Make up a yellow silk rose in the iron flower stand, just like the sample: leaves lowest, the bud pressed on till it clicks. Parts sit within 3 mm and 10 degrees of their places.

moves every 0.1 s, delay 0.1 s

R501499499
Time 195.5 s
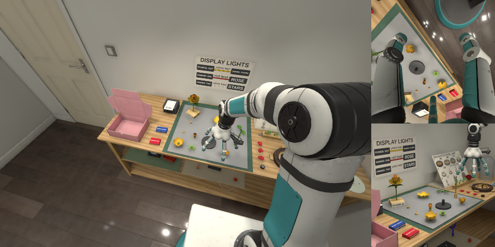C549 R545669363500600500403500524158t500410647i585472647m553573647r447573647l415472647e550540286

Ri502499499l498499499
Ri510497495l490497495
Ri519494489l481494489
Ri518494489l482494489
Ri516495489l484495489
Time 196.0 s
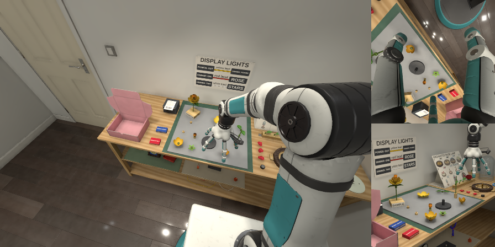C549 R545669363500600500403500524158t500410647i601467638m553573647r447573647l399467638e550540286

Ri512496491l488496491
hold
hold
R500499498500499500500
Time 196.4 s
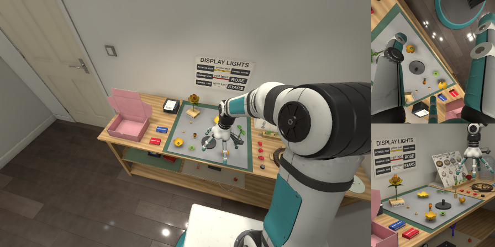C549 R545669363500600500403500524158t500410647i612463629m553573647r447573647l388463629e550540286

R501498498500494500500t500504500m498497500r502497500
R501497499501490500500t500507500m496494500r504494500
R501498499501493500500t500510500m494492500r506492500
Rt500510500m494492500r506492500
